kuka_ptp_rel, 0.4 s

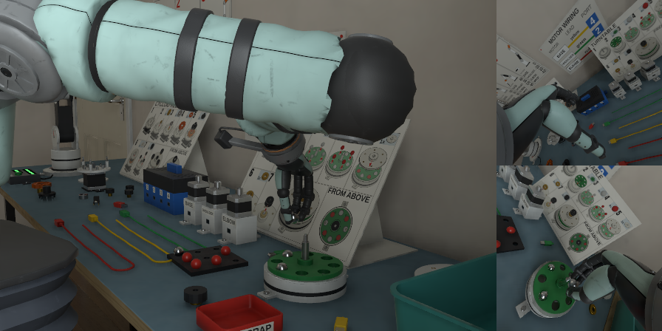R joints 51 73 -52 124 66 -80 88, 479 -245 128, 0 0 -100, 100 5 0, 13, tips 13 24 105, 20 50 105, 5 50 105. L joints 79 90 -43 118 113 -98 81, 478 292 365, -1 0 -100, -100 0 1, 81, tips 13 10 103, 18 -89 104, 3 -90 105. Torso joints 241. Base. Camera -202 -724 339, 76 64 -16, 64 -76 0

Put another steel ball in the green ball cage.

R: PTP_REL {A1 -5.41, A2 -2.02, A3 -2.18, A4 -8.83, A5 -9.23, A6 6.37, A7 1.90}
R: GRIP(0.0)
R: SET_thumb({thumb_x 1.2, thumb_y -2.1, thumb_z -0.2})
L: PTP_REL {A1 -0.06, A2 -0.06, A3 -0.03, A4 -0.03, A5 -0.09, A6 0.05, A7 -0.02}
